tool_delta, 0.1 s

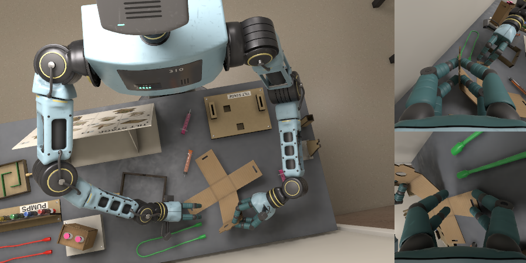R -15 1288 -6, 73 69 0, -69 73 0, 40, tips 19 -28 131, 19 28 131, -19 27 131, -19 -28 131. L 134 1208 -32, -74 50 -44, -60 -20 78, 0, tips 19 6 130, 19 -8 131, -19 -8 130, -19 6 131. Base. Camera 2101, 0 98 21, 100 0 0

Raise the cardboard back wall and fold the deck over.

R500503503500501499501t500500500i500500500m500526501r500500500 L502532490499511556500t500487493i500521488m500521488r500479487 B500500500
